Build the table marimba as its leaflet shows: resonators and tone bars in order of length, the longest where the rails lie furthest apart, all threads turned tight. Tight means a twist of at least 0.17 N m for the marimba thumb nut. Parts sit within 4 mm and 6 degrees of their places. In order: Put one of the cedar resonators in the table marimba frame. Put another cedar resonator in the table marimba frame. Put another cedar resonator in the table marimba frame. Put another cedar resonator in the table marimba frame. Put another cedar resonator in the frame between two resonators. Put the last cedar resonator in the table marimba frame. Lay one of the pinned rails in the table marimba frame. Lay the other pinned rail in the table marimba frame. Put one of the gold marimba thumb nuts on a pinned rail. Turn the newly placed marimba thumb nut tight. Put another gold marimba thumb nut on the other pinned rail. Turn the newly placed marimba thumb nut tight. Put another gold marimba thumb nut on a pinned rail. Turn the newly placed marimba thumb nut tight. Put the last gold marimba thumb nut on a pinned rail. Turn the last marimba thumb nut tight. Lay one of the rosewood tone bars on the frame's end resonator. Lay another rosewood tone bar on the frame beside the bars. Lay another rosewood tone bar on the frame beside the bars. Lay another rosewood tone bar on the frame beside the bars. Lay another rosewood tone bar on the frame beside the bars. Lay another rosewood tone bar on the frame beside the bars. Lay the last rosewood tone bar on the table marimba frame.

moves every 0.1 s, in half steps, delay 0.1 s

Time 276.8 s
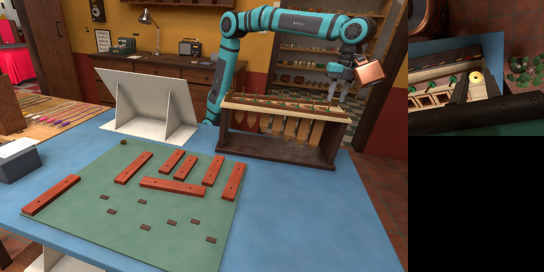C527 R628560451500600500600500490030

R497498501500358500500
R497498501500358500500
R497498503501358498500
R497496503501358498500
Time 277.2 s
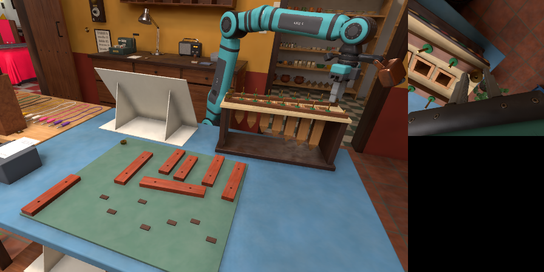C527 R627560451499600500576501565030

R497496501501358498500
R499496502500358500500
R499498502500358500500
R499498502500358500500
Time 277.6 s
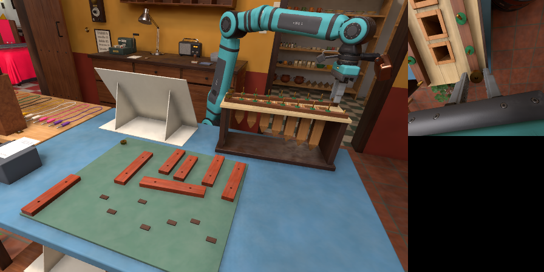C527 R627559451500600500506500600030

R497498501502358501500
R497496501502358501500
R497496501502358501500
R497496503500358500500
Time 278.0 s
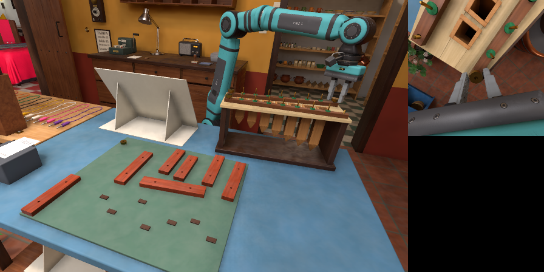C527 R627560451500600500432500574030

R497498503500358500500
R499498504500382500500
R499498502500424500500
hold
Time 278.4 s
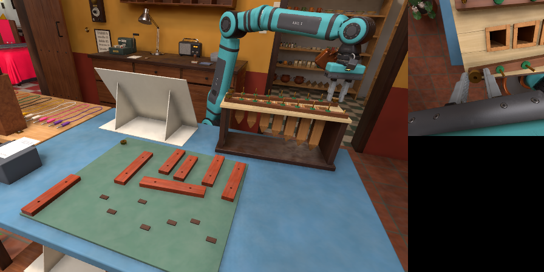C527 R627559451500600500400500504030

hold
hold
hold
R497496501500500500494
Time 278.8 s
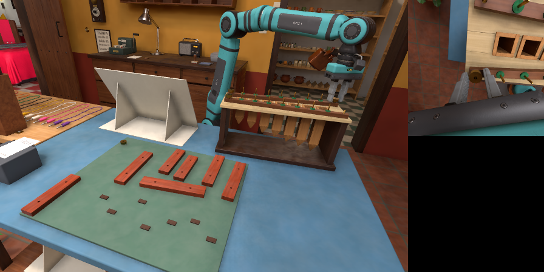C527 R627560451500600500401500489030

hold
R497496501500500500494
hold
R497496503500500500494
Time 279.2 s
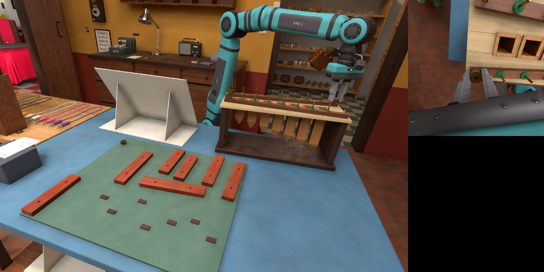C527 R628559451500600500401500489023

R497496503500500500494
R497496503500508500500
R497498503500546500500
R497498503500588500500
R497498503500622500500
R497498503500638500500
